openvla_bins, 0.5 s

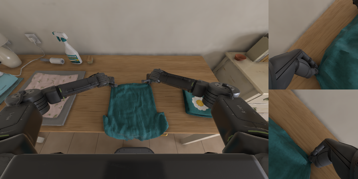R 110 -53 764, 0 58 81, -10 -81 58, 0, tips 13 38 102, 17 40 105, 4 38 105, -11 38 102, -24 40 92. L -164 -28 744, 0 58 82, -10 81 -57, 0, tips 12 -32 105, 18 -42 105, 4 -39 106, -11 -39 102, -23 -40 91. Base. Head 0 54. Camera 1403, 0 -58 -81

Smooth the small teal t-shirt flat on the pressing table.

129 125 124 128 129 129 0 128 128 129 128 127 127 128 128 128 128 128 128 128 128 128 129 123 123 126 125 126 0 128 128 128 128 128 128 128 128 128 128 128 128 128 128 128 128 128 128 128 128
